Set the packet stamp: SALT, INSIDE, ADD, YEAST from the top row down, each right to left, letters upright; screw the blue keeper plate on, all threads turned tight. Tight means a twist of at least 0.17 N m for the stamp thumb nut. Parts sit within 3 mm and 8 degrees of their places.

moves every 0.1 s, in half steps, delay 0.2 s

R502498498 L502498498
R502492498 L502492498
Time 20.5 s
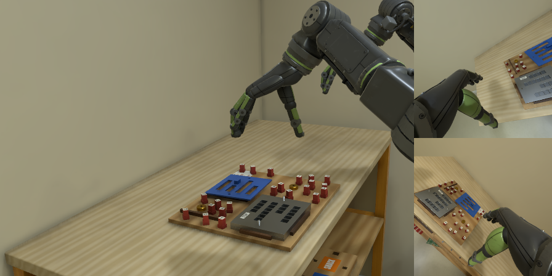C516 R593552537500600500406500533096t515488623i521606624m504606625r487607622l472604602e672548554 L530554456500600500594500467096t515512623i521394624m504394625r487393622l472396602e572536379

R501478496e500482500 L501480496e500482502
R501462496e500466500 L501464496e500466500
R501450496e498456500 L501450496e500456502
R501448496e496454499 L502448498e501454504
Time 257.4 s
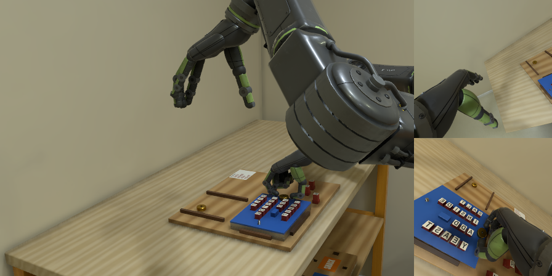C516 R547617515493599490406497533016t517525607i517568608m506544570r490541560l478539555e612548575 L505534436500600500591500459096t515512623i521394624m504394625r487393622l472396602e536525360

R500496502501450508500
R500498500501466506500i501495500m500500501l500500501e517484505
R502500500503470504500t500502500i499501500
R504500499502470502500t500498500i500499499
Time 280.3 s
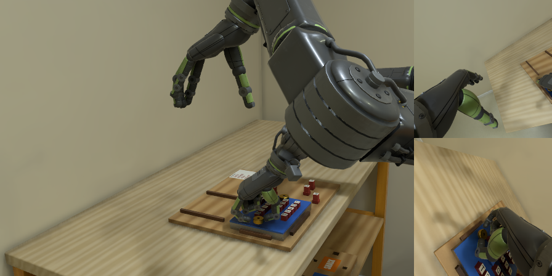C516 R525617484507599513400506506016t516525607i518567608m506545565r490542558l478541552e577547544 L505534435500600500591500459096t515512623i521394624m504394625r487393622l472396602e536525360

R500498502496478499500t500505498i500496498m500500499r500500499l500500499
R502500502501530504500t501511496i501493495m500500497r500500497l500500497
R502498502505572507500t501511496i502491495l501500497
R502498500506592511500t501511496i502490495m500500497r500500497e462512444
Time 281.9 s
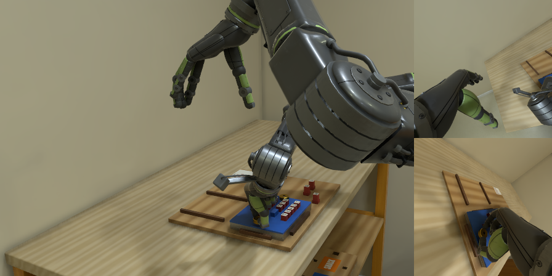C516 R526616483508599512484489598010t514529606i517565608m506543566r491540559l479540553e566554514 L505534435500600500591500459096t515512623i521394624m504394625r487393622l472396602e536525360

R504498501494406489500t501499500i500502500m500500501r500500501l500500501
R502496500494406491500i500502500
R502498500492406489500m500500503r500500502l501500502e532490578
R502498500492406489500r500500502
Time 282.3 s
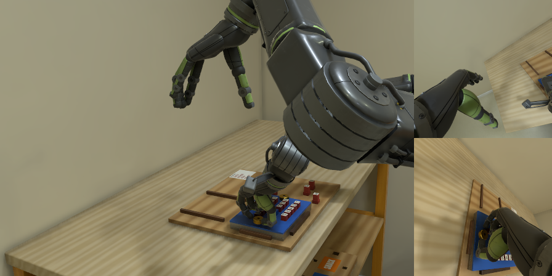C516 R525617484508599513424497565016t514524607i517568608m506543568r491540560l478540554e571555532 L505534436500600500591500459096t515512623i521394624m504394625r487393622l472396602e536525360

R502498502492408489500t502501499i500494499m500500506r499500506l500500505
R502498502492408489500
R502498502492412489500e533484549
R500496500495442493500i500499500
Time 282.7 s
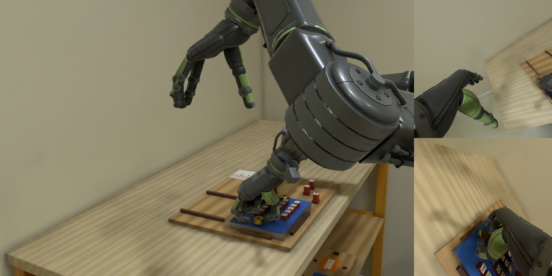C516 R525617483507599514400507499015t516525607i517566608m506543572r490540564l479539558e579553548 L505534435500600500591500459096t515512623i521394624m504394625r487393622l472396602e536525360

Rt501504499i501497499m500500499r500500499l501500499
R502498500501530504500t501509498i501493497m500500497r500500497l501500498
R502500502504572510500t501507498i501495497l501500497
R502500500506590511500t500504499i500497499m500500497r500500497e464514445
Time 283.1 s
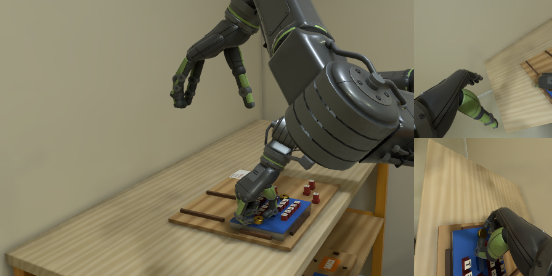C516 R525617483507599513407511465013t517526606i518564608m506543574r490540566l478539559e582551551 L505534435500600500591500459096t515512623i521394624m504394625r487393622l472396602e536525360

R500500500506596511500i501496498m500500497r500501497l500500498
R500500500508598513500t502504499i501495498l500501498
R498500500508598513500t502504498i501494497m500500498r500501498e463524417
R498500500508596513500t503505498m500501498r500501498l500501498
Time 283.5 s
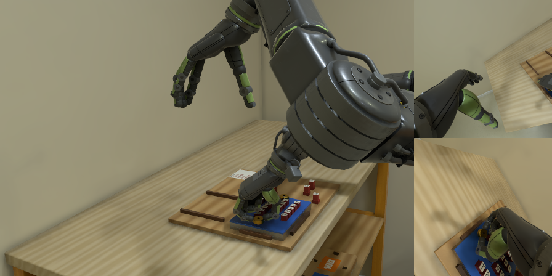C516 R526616484507599512406503533010t516528606i518563608m506543569r490540562l479540556e573556537 L505534435500600500591500459096t515512623i521394624m504394625r487393622l472396602e536525360

R498500502508596513500e475528417
R498502502508596511500t503506497i501492496m500501498r500501498e475492417
R500502502508590511500e479462425
R498500502506558509500t503507497i502490495m500500498l501500499e488468451
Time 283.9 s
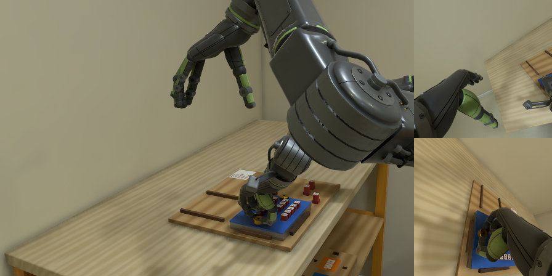C516 R526616483508599513443494582010t515529606i518564608m506544567r490541560l478541554e569560524 L505534435500600500591500459096t515512623i521394624m504394625r487393622l472396602e536525360

hold
Rt504508497i502489494m500500498r500501498l500500498
hold
R502498502500500500500t504509496i502488493l500501499
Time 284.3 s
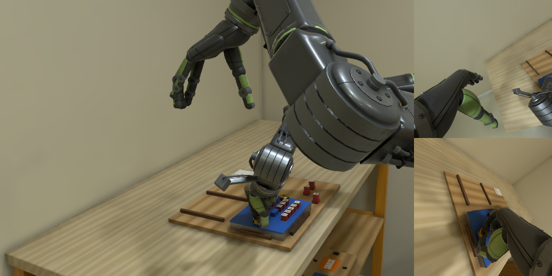C516 R526616483508599512482489598010t515529606i518564608m506544565r490542559l479541553e566555514 L505534435500600500591500459096t515512623i521394624m504394625r487393622l472396602e536525360

hold
hold
Rm500501499r500501499l500500499
R502498502500500500500
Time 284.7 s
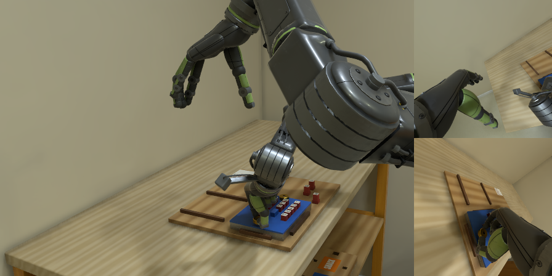C516 R526616483508599512481490598010t516529606i517564608m506544564r490543557l478542552e566555515 L504534435500600500591500459096t515512623i521394624m504394625r487393622l472396602e536525360

hold
hold
hold
R502498502500500500500
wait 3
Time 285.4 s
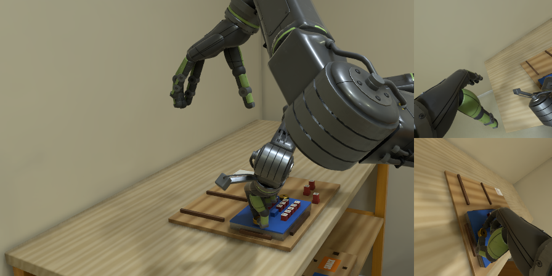C516 R526616483508599511481491598011t517529606i517564608m506545563r490544556l478542551e566554515 L505534435500600500591500459096t515512623i521394624m504394625r487393622l472396602e536525360

hold
R500500500502508502500t501505498i501493496
R498500500505508503500t500501500i500499500
R498502502500472498500t500498500i500502500e502508514
R498502502495430493500t500495502i499504500e511514551
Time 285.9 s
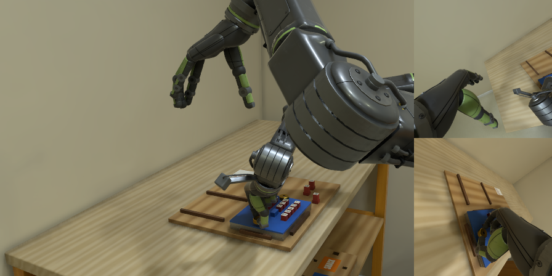C516 R526616483508599512484490598011t516529606i517565608m506545563r490544556l478542551e566555514 L505534435500600500591500459096t515512623i521394624m504394625r487393622l472396602e536525360

R500502502494412489500t500496501e518518568
R503498504494406489500t500498500m500500501
R504496501492406489500m500499505r500500503l500499501
R504496499492406489500m500498507r500498506l501498505e532490578
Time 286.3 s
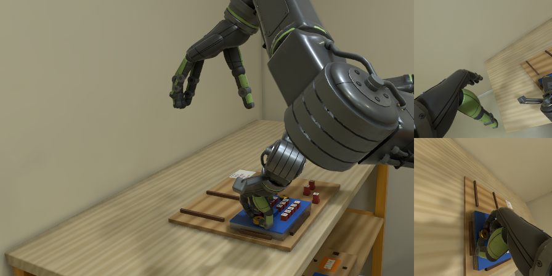C516 R525617483508599513437495578017t516525607i517568608m506545563r490544556l478542551e570556528 L504534436500600500591500459096t515512623i521394624m504394625r487393622l472396602e536525360

R502498500492406489500
R502500500492408489500t501505500i501494499m500499507r500497507l501499507
R502500502492408489500e537484561
R502498502492414489500t501500500
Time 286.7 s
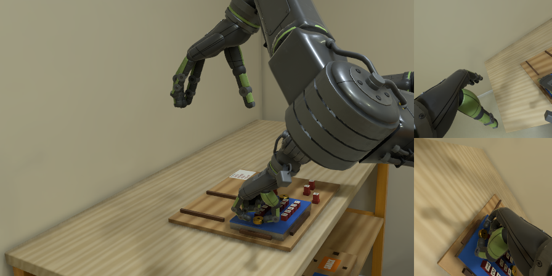C516 R525617483507599513402505517016t517525606i517569608m506543570r490542562l479540555e577554544 L505534435500600500591500459096t515512623i521394624m504394625r487393622l472396602e536525360

R498496502495442493500t500499500i500500499
R498498502t499503498i500496498m500500499r500500499l500500499
R500500502501530504500t500509497i501493497m500500497r500500497l500500497
R502500502504572510500t500505498i501496499
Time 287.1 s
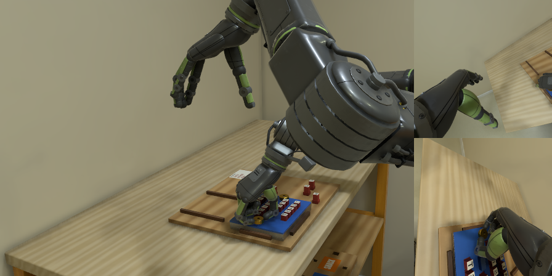C516 R525617483507599513407511465012t518526607i518564607m506543574r490540566l479539559e582552551 L505534436500600500591500459096t515512623i521394624m504394625r487393622l472396602e536525360

R502500502506592511500t500504498m500500497r500500497e464512445
R500500500506596511500t500504498m500500497r500501498l500501498
R500500500508596513500t500504498i500494497m500500497r500501498
R500500500508596513500t501505498i501494497m500500497r500501498l500501498e463524417
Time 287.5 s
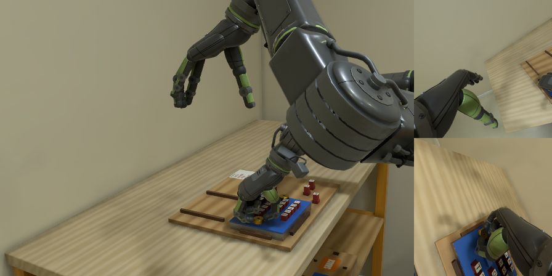C516 R526617483507599513401505516010t518528606i518564608m506543571r490540562l478539556e575554541 L505534435500600500591500459096t515512623i521394624m504394625r487393622l472396602e536525360

R500500502508596511500
R500498502508596513500t502506498i502492496m500501498r500501498
R500500502508598513500e475492415
R500500502508592511500t502505498i501493496l500500499e476456419
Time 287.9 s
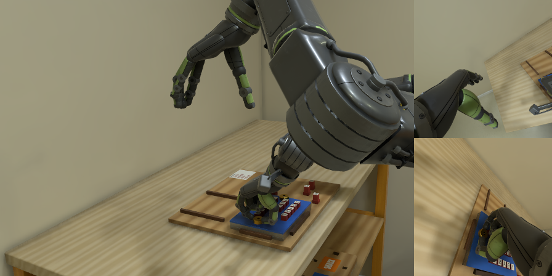C516 R526617483508599513435496576010t516529606i518564608m507543567r490541560l478541554e569561524 L505534435500600500591500459096t515512623i521394624m504394625r487393622l472396602e536525360

R500498502506562509500t501501500i500497499m500499500r500500501e484466442
Rt500498500i500501500m500499501r500499501l500500501
R500500502500474498500t500496501i500503499l500500501e505508519
R502500502494430491500t500496501e513522555
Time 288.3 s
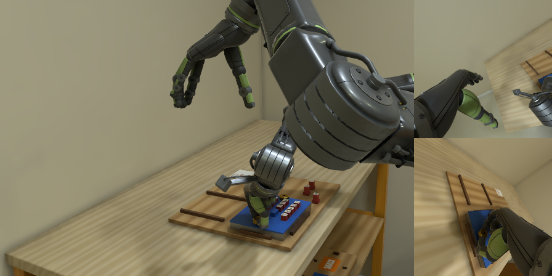C516 R526617483508599512482489598010t516529606i518565608m506544566r490542559l478541553e566555514 L505534435500600500591500459096t515512623i521394624m504394625r487393622l472396602e536525360

R504498501494412489500t500498500i499504500m500500501r500500501l500500501e521520574
R504496501494408491500i499502500m500500504r500500502l501499502
R502498500494406489500m500500505r500499504l501498503
R502498500492406489500t501500500m500500505r500499504e529484576
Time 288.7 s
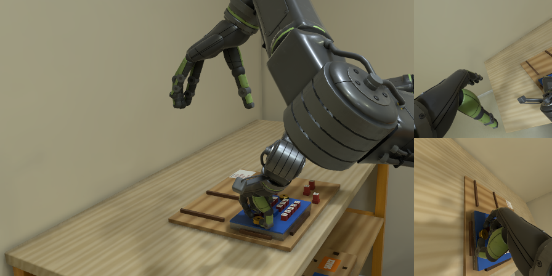C516 R525617483508599513444494583015t516525607i518568608m506543568r490541560l478541554e568558524 L504534436500600500591500459096t515512623i521394624m504394625r487393622l472396602e536525360

R502498502492406489500r500500502l500499502
R502498502492408489500t501505500i500495500m500501502r500500502l500500502
R502498502492408489500i501495500
R502498502492412489500t500499500i501495500
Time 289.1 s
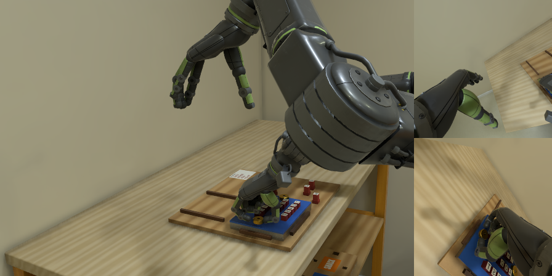C516 R525617483507599513403503526016t517525606i517569608m506543573r490540564l479539558e575554540 L505534435500600500591500459096t515512623i521394624m504394625r487393622l472396602e536525360

R498496502495440493500t500498500i501495500
Rt499501499i500497499
R500500500500530502500t500508498i501494497m500500497r500500498l501501498e489500486
R504500501505574507500t500512496i501493495r500500497
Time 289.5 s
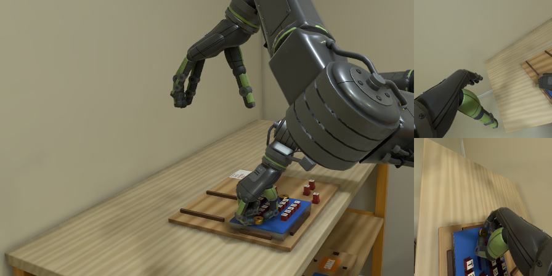C516 R525617483506599513407510466012t517526606i518563608m507544574r491540565l478539559e582552551 L505534436500600500591500459096t515512623i521394624m504394625r487393622l472396602e536525360

R502500500506592511500t501510496m500500497l501501497
R500500500506596513500t502512496i502488494m500500497r500500497e460518432
R500500500508598513500m500500497r500500497l500500498
R498500500508596513500t502512496i502486493m500500497l500500498
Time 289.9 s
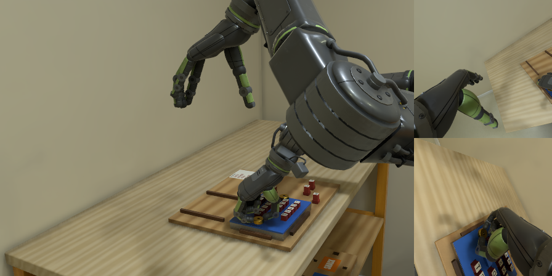C516 R526617483508599513401506516010t516529606i518564608m507544571r491540563l479540556e575555541 L505534435500600500591500459096t515512623i521394624m504394625r487393622l472396602e536525360

R498500500508596513500i503486492m500500497r500500497l500500498e472528420
R498500500508596513500
R500500502508596511500t503511496m500500497r499501497l500501498e475492417
R500500502508592511500t503508497i502489494e476458421
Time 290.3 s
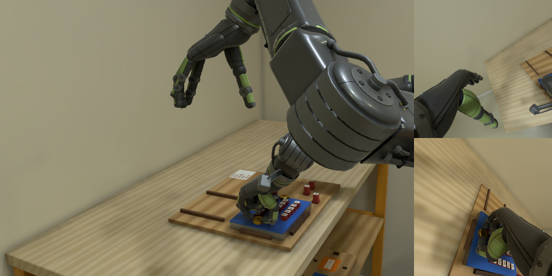C516 R526617483508599512436495577010t515529606i517564609m507544567r491540560l479540554e569561524 L505534435500600500591500459096t515512623i521394624m504394625r487393622l472396602e536525360

R498500502508564509500t501502499i500496498m500500501r500500501l501500500e484464440
Rt500498501i500501500l500499501
R501500504498472498500t500495502i500503500e503508520
R501500504494428491500t500494501i500504500e514522556
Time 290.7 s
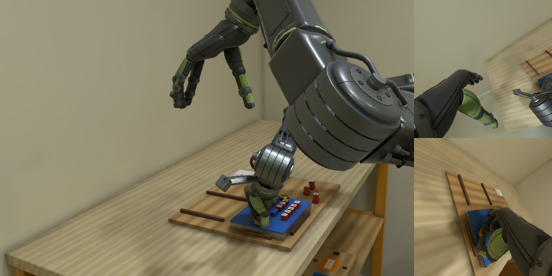C516 R526617483508599513485489598009t515530605i517565610m507544566r490540558l479541553e566555513 L505534435500600500591500459096t515512623i521394624m504394625r487393622l472396602e536525360

R502500502494410489500e518518568
R504498501494408491500t501500500i499502499m500500502r500500502l501500502
R504498499494408489500m500500505r500501503l501499503
R502496500492408489500m500500505r500500504l501498503e532488578
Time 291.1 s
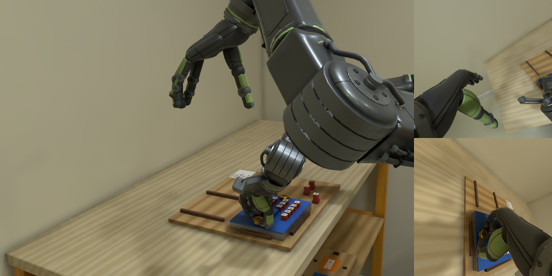C516 R525617484508599513444494582017t515525606i517569610m507544567r491540560l478540554e568557524 L504534436500600500591500459096t515512623i521394624m504394625r487393622l472396602e536525360

R502498500492408489500t501500500i500500499m500500504r499501503l500499502
R502500502492408489500t502505500i501494499m500500503r499500504l500500503
R502500502492408489500t501500500
R502498502492412489500
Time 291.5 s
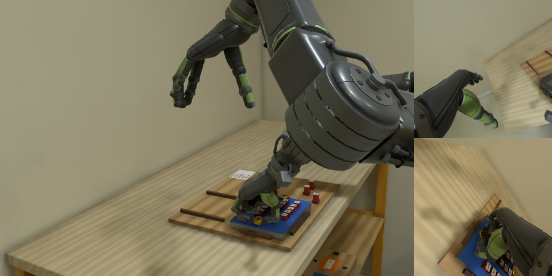C516 R525617483507599513403503526016t516525606i517569608m507544572r491540563l479538557e575554540 L505534435500600500591500459096t515512623i521394624m504394625r487393622l472396602e536525360

R501496504495446495500i500499500e519486527
R498496502t500503499i501497499m500500499r500500499
Rt500509497i501492496m500500497r500500497l500501498
Rt501514495i502489494l501500497
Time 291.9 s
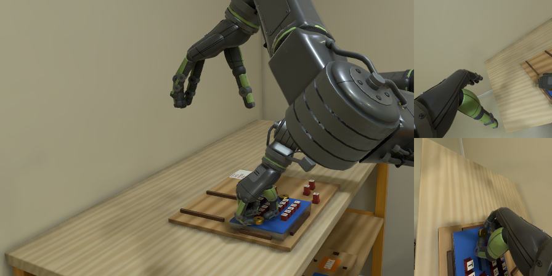C516 R525617483506599513406510468013t517526607i518564608m507544574r490540566l479539559e582552551 L505534436500600500591500459096t515512623i521394624m504394625r487393622l472396602e536525360

Rm500500497r500500497
R500500502500504500500t501514494i502489494m500500497r500500497l501501498
R499500504500512500500m500500497l501500498
R499500504503536504500i502488494m500500497r500500497l500500498
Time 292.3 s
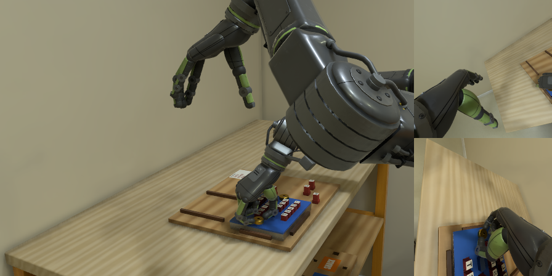C516 R525617483506599513406510467011t517528607i518563607m507544571r490540563l479539557e582552551 L505534435500600500591500459096t515512623i521394624m504394625r487393622l472396602e536525360

R499500504505562507500m500500497l500500498
R498500502506580509500m500500497r500501497l500500498
R498500502508592511500e460516432
R498500502508596513500m500500497r500501497l500501498
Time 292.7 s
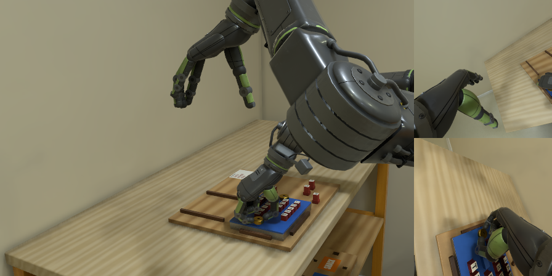C516 R525617483507599513400507499010t517528607i518563608m507544567r490540560l479540554e578554545 L505534435500600500591500459096t515512623i521394624m504394625r487393622l472396602e536525360

R497500505508596513500
R497500505508598513500e472528420
R499500504508596513500t504512495m500501499r500501499l500501499
R499500504508596513500e475494417
